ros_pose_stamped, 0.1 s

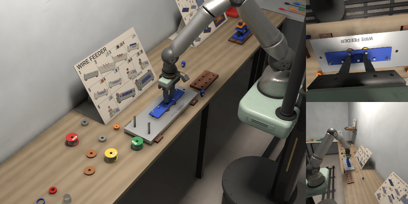R 421 321 77, 0 0 -100, 0 100 0, 38. Base. Camera -333 1532 1201, 44 -64 -63, -82 -57 0
pose: {position: {x: 0.4210, y: 0.3209, z: 0.0769}, orientation: {x: -0.002, y: -1.000, z: -0.002, w: 0.000}}
gripper: {position: 0.0382}
base: {forward: 0.0000, left: 0.0000, turn_left: 0.000}

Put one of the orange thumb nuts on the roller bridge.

pose: {position: {x: 0.4370, y: 0.2899, z: 0.0915}, orientation: {x: -0.002, y: -1.000, z: -0.002, w: 0.000}}
gripper: {position: 0.0415}
